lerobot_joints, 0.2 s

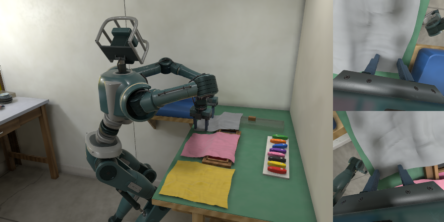R joints 117 41 -126 120 -83 57 30, 406 -144 18, 9 13 -99, 65 -76 -4, 51. L joints 102 4 -113 66 -70 75 -80, 529 -4 16, 0 0 -100, -68 73 0, 49. Torso joints 268. Base. Camera -276 -1368 658, 34 87 -36, 93 -38 -3
{"right_j1.pos": 117.2, "right_j2.pos": 41.3, "right_j3.pos": -125.9, "right_j4.pos": 119.5, "right_j5.pos": -82.6, "right_j6.pos": 57.1, "right_j7.pos": 30.4, "right_grip.pos": 47, "left_j1.pos": 101.6, "left_j2.pos": 3.8, "left_j3.pos": -113.4, "left_j4.pos": 66.5, "left_j5.pos": -69.8, "left_j6.pos": 74.6, "left_j7.pos": -79.7, "left_grip.pos": 45, "t1.pos": 267.5, "forward.pos": 0.0, "left.pos": 0.0, "turn_left.pos": 0.0}

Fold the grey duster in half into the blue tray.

{"right_j1.pos": 116.8, "right_j2.pos": 41.2, "right_j3.pos": -126.1, "right_j4.pos": 119.4, "right_j5.pos": -83.1, "right_j6.pos": 56.7, "right_j7.pos": 30.6, "right_grip.pos": 47, "left_j1.pos": 101.2, "left_j2.pos": 3.8, "left_j3.pos": -113.5, "left_j4.pos": 66.4, "left_j5.pos": -70.0, "left_j6.pos": 74.2, "left_j7.pos": -79.7, "left_grip.pos": 45, "t1.pos": 267.5, "forward.pos": -0.2, "left.pos": 0.1, "turn_left.pos": 0.0}
